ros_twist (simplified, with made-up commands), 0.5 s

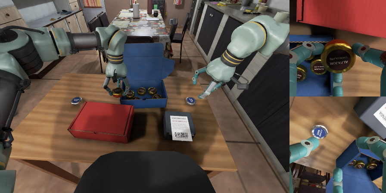R 492 -253 176, 16 18 -97, -9 98 17, 69, tips 0 -42 147, 37 21 146, -37 21 146. L 536 132 124, -14 9 -99, -56 81 15, 52, tips 0 34 146, 29 -17 146, -30 -17 146. Base. Head 0 45. Camera 108 -1 518, 70 0 -71, 0 -100 0

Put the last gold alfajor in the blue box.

right_twist: {linear: {x: 0.000, y: -0.001, z: 0.000}, angular: {x: 0.00, y: 0.00, z: 0.00}}
right_gripper: {position: 0.069}
right_thumb: {thumb_x: 0.000, thumb_y: 0.000, thumb_z: 0.000}
right_index: {index_x: 0.000, index_y: 0.000, index_z: 0.000}
right_middle: {middle_x: 0.000, middle_y: 0.000, middle_z: 0.000}
left_twist: {linear: {x: 0.062, y: -0.225, z: -0.010}, angular: {x: 0.03, y: 0.04, z: -0.02}}
left_gripper: {position: 0.037}
left_thumb: {thumb_x: 0.000, thumb_y: 0.000, thumb_z: 0.000}
left_index: {index_x: -0.001, index_y: -0.002, index_z: 0.000}
left_middle: {middle_x: 0.000, middle_y: 0.000, middle_z: 0.000}
cmd_vel: {linear: {x: 0.000, y: 0.000}, angular: {z: 0.000}}
head: {pan: 0.00, tilt: 0.00}
